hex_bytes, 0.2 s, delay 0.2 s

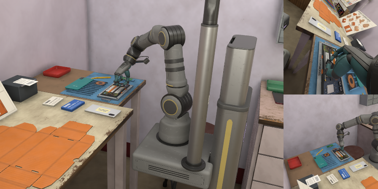R -77 548 1389, 1 100 -3, -80 -1 -60, 7, tips 15 25 90, 15 51 92, 5 38 53. Base. Camera 581, 1 39 92, 100 -3 0

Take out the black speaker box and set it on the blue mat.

77975D7FB7EB7FD9C0FFF800800800800800800800800800800800800
